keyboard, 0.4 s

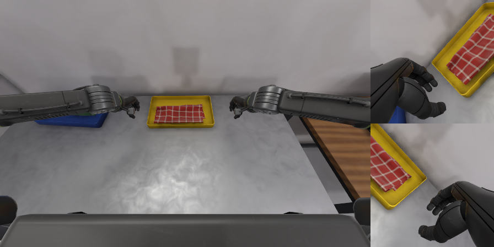R 212 453 379, 0 100 3, -15 -3 99, 28, tips 13 19 104, 18 59 105, 3 60 105, -11 60 102, -23 62 91. L -217 452 380, 0 100 3, -15 3 -99, 28, tips 13 -19 105, 18 -60 105, 3 -60 106, -11 -60 103, -23 -62 91. Base. Head 0 54. Camera 1480, 0 81 58, 100 0 0

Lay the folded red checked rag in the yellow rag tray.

R> d1 r1
